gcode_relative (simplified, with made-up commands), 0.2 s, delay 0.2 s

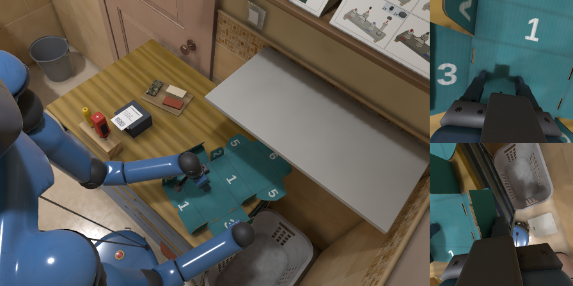R 533 -173 26, 20 21 -96, 4 -98 -20, 0. L 520 82 18, 28 1 -96, 4 -100 0, 66. Base. Camera 212 -401 1241, 31 43 -85, 87 -49 7

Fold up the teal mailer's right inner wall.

T1 G91 G1 X-0.1 Y16.2 Z21.9 A-0.5 B0.0 C0.0 S0.2
T2 G91 G1 X0.0 Y0.0 Z0.0 A0.0 B0.0 C0.0 S65.8
